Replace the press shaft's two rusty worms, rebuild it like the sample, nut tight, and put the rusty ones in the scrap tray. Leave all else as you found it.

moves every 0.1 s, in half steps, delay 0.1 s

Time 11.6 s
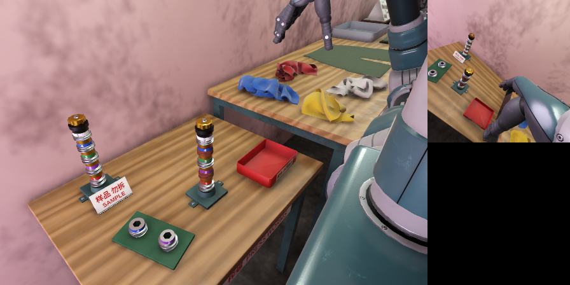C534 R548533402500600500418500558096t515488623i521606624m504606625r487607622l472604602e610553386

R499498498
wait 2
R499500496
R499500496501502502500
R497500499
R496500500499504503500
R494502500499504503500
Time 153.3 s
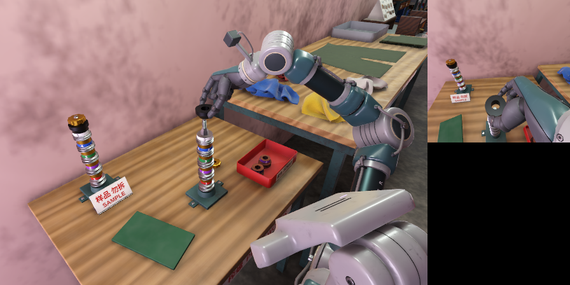C534 R493574401448582476458500591029t514515624i514575625m507545563r490543556l478542551e598580381

R500528496
R500528496
R501528497e505530513
R501528497
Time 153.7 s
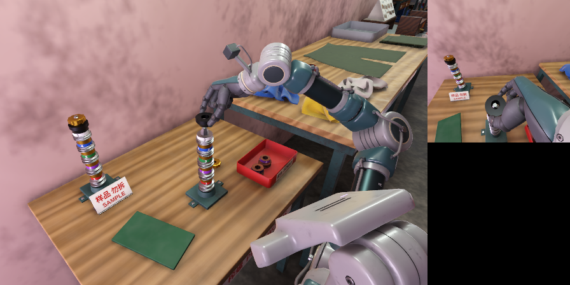C534 R493580401448582476458500591029t514515624i514575625m507545563r490543556l478542551e600584383

R501528497
R500526496
R500516496
hold
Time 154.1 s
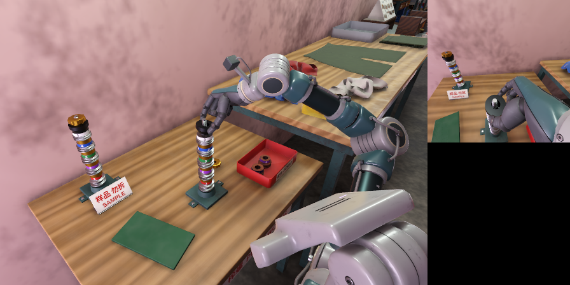C534 R493586401448582476459500591029t515516624i514575625m507545563r490543556l478542551e601589385

hold
R503502497t500515498i502483497
Rt500505499i501494499
Rt500499500i500501500
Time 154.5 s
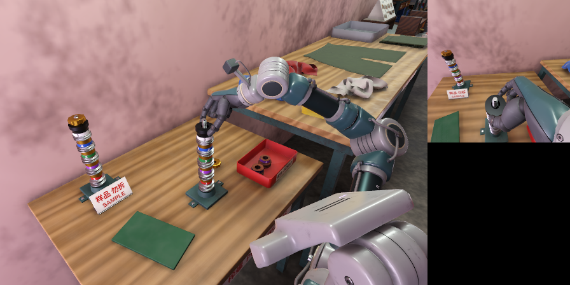C534 R493587401448582477459499591029t515516624i514576625m507545563r490543556l478542551e601589385

Rt500498500i500501500
Rt500498500i500501500
R504498500t500497500i500501500
R525494510t500495500i500506500m500500502r500499501l500499501
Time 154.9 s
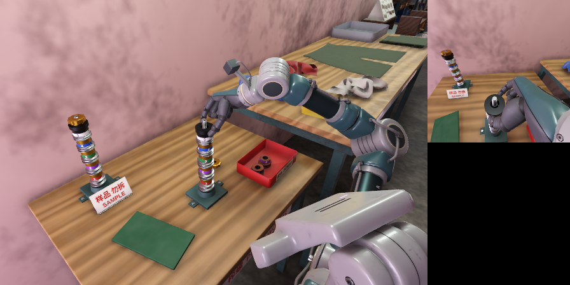C534 R493587401448582477459500591032t515514624i514578626m507545563r490543556l478542551e601590385

R551492522t500495500i500507500m500499506r500499504l500500503
R567500537501494497500m500498507l500499504
R565514544506488493500m500499507r500499507l501497504
R536536544511480489500m500500506l501498505
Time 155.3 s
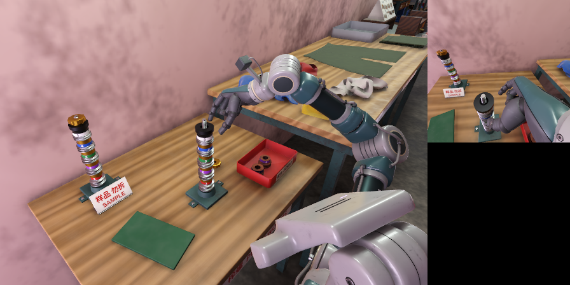C534 R501587405448582476458499591040t515509624i514585626m507543568r490542559l478541553e604596386

R504554539516472486500i501500500r500499505l500500503
R484564538519468482500l500501503
R482566537520468484500l500500502
R484566536520468484500l501500501
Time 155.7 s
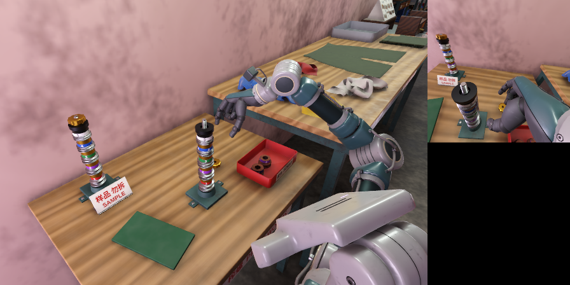C534 R505597414460589476442496582041t515508624i515585626m507543574r490540565l478540558e604602388

R485568535520468484500l501499501
R485566533520468484500
R483566534520468484500
R483564534520466484500
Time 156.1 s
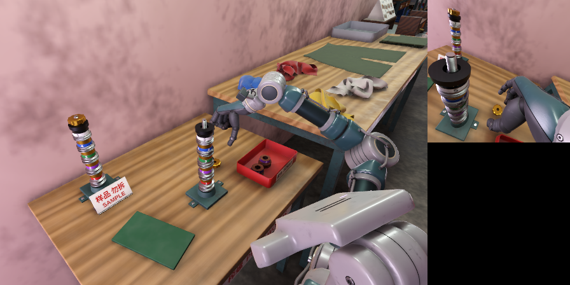C534 R502610422475595481425494566041t515508624i515585626m506543574r490540566l479539560e602603389

R484566536520466484500
R485566535520468484500
R485566533518468485500
R486558531519470487500
